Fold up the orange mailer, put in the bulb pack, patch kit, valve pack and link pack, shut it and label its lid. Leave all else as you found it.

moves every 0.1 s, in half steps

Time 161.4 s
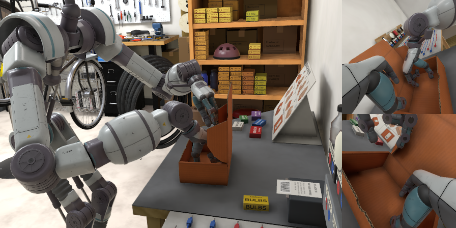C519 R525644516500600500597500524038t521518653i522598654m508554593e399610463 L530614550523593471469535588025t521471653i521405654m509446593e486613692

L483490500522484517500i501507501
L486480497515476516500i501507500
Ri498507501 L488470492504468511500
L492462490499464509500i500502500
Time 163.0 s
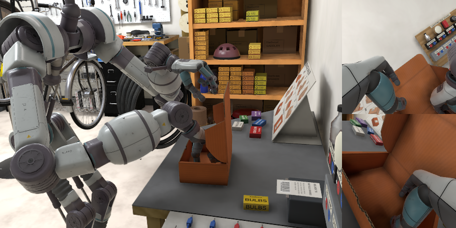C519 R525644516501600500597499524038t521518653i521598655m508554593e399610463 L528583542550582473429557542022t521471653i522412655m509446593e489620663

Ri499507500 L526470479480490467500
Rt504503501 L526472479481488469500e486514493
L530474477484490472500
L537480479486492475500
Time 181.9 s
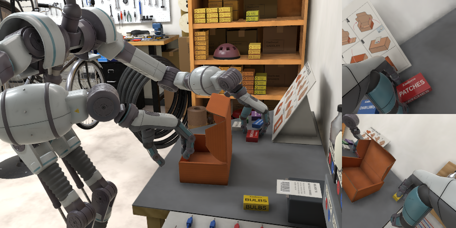C519 R494606465525597506594474521050t521523653i529593655m506593654e344564437 L585644597500600500404500528043t521487653i530416655m506430654e492604697

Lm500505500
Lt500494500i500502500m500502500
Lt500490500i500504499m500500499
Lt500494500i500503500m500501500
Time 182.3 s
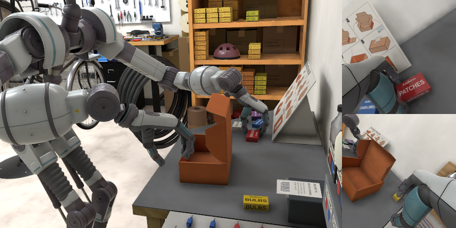C519 R494606465525597506594474521050t521523653i529593655m506593654e344564437 L585644597500600500404500528037t521483653i530417655m506433654e492604697

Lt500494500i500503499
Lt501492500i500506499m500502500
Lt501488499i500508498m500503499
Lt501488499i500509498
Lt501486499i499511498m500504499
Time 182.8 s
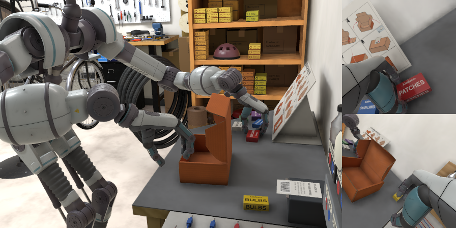C519 R494606465525597506594474521050t521523653i529593655m506593654e344564437 L585644597500600500404500528034t521481653i530417655m506436654e492604697

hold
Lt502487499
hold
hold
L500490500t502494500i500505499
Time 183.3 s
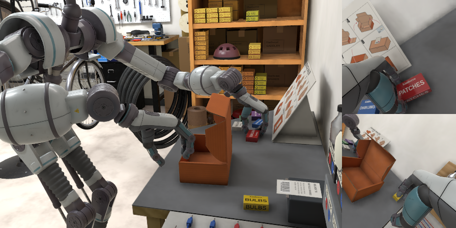C519 R494606465525597506594474521050t521523653i529593655m506593654e344564437 L585644597500600500404500528032t520480654i530417656m506439653e492604697

L501480502t500499500i500499500
L501470502t500501500m500499500
L501472502
L499476496t500501500i500500499m500498500
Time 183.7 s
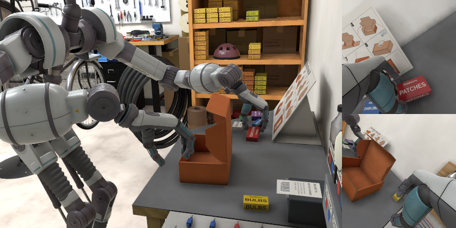C519 R494606465525597506594474521050t521523653i529593655m506593654e344564437 L585640597500600500404500528034t520482654i530415656m506438653e492603697

L496482491500502500500t500501500i500499500m500498500
L491488484500504500500t500505499i500495499m500494500e509492496
L489492478500506500500t501505499i500493499m500491500
L490494474500506500500t501505499i500492499m500485500
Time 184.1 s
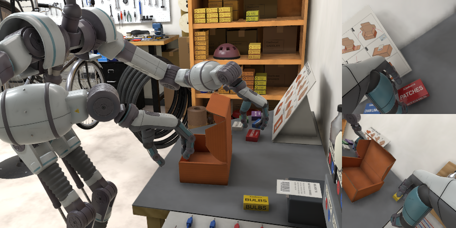C519 R494606465525597506594474521050t521523653i529593655m506593654e344564437 L583637594500600500405500530043t520485653i530411655m506433653e494602697

L490492474500506500500t501505500i500492500m500481501
L490494474501506502500t501507500i500491500m500479501
L490496474501506502500t501507500i500492500m500477501
L490496474498506501500t501504500m500482501
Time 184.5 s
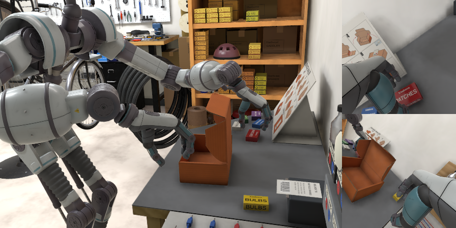C519 R494606465525597506594474521050t521523653i529593655m506593654e344564437 L581636589500600500406500533064t521491653i530402655m506412654e495602693

L490496476500506500500t500501500
L494496485500504500500t500499500m500496500
Lt500498500
L500500500t500497500
